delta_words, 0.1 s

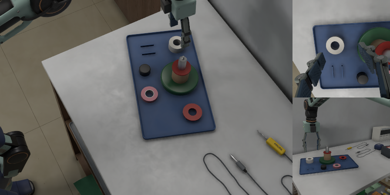R 132 1032 807, 10 99 3, 36 0 -93, 76. Camera 1143, 3 87 49, 100 -3 0

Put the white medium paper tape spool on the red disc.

R down 26 away 16 tipaway 1 tipright 1
